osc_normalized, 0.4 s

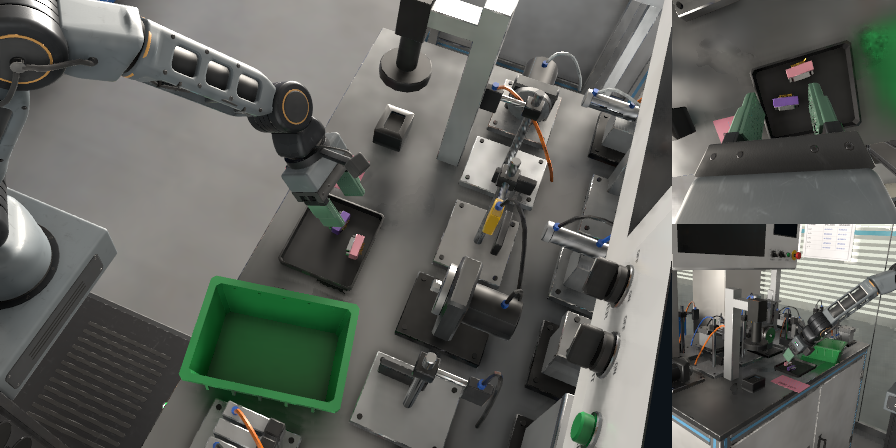R 329 -450 938, -7 -59 -81, -99 10 1, 56. Camera -205 -614 1769, 51 16 -85, 39 -92 6

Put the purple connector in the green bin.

[0.011, -0.057, -0.196, 0.000, 0.000, 0.000, -0.12]
